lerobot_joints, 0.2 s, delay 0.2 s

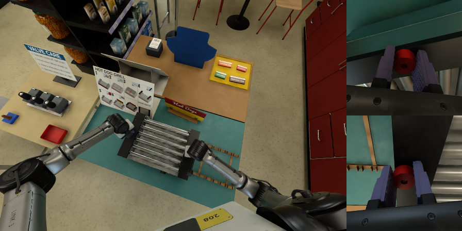R joints -12 19 -33 120 8 -99 62, 249 -139 168, 0 0 -100, 40 91 0, 27. L joints 55 34 -94 87 60 -66 -91, 474 176 168, 0 0 -100, 47 -88 0, 28. Torso joints 619. Base. Head -17 69. Camera 213 -17 942, 34 -11 -93, -29 -96 0
{"right_j1.pos": -12.1, "right_j2.pos": 18.5, "right_j3.pos": -33.3, "right_j4.pos": 119.9, "right_j5.pos": 8.4, "right_j6.pos": -99.3, "right_j7.pos": 62.0, "right_grip.pos": 29, "left_j1.pos": 55.1, "left_j2.pos": 34.0, "left_j3.pos": -94.3, "left_j4.pos": 87.0, "left_j5.pos": 60.4, "left_j6.pos": -66.0, "left_j7.pos": -91.3, "left_grip.pos": 30, "t1.pos": 618.8, "forward.pos": 0.0, "left.pos": 0.0, "turn_left.pos": 0.0, "pan.pos": -17.1, "tilt.pos": 68.8}

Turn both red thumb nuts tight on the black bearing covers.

{"right_j1.pos": -12.2, "right_j2.pos": 18.4, "right_j3.pos": -33.1, "right_j4.pos": 119.9, "right_j5.pos": 8.3, "right_j6.pos": -99.3, "right_j7.pos": 62.4, "right_grip.pos": 0, "left_j1.pos": 55.9, "left_j2.pos": 34.0, "left_j3.pos": -95.5, "left_j4.pos": 87.0, "left_j5.pos": 61.1, "left_j6.pos": -65.3, "left_j7.pos": -99.8, "left_grip.pos": 0, "t1.pos": 618.7, "forward.pos": 0.2, "left.pos": -0.1, "turn_left.pos": 0.0, "pan.pos": -17.2, "tilt.pos": 68.8}
